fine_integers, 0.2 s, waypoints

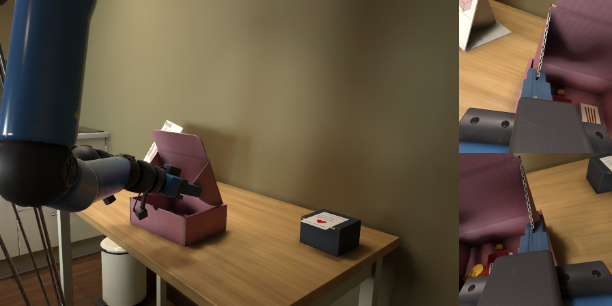R 438 -117 138, 93 -7 -35, -9 -99 -4, 2. L 440 93 139, 93 6 -35, 8 -100 4, 2. Base. Camera -188 -764 390, 75 64 -16, 65 -76 3
43781,-11742,13841,25617,-1571,17747,166,44043,9347,13948,-25670,-1459,-17802,165,0,0,0

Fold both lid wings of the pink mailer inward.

42924,-12045,12070,24124,-1055,19833,0,43021,9681,12132,-24243,-899,-19861,7,-4,1,0
